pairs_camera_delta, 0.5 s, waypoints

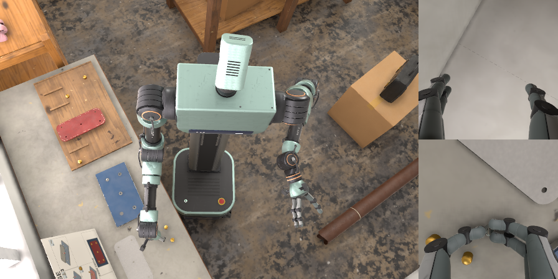R -260 443 1615, -7 36 93, -92 -38 8, 5, tips 0 -13 129, 12 9 131, -12 9 131. L 396 305 1382, 35 93 -9, 75 -22 62, 126, tips 0 75 145, 12 -74 147, -12 -74 147. Base. Camera 2539, 7 -36 -93

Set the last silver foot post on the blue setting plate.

R: position x=-19 y=-41 z=-61 rotation rx=-9.3 ry=-1.7 rz=+0.0 grip=-5 thumb thumb_x=+0 thumb_y=+4 thumb_z=-2 index index_x=+0 index_y=-2 index_z=-1 middle middle_x=+0 middle_y=-2 middle_z=-1 | L: position x=+0 y=+1 z=+0 rotation rx=+0.0 ry=+0.1 rz=+0.0
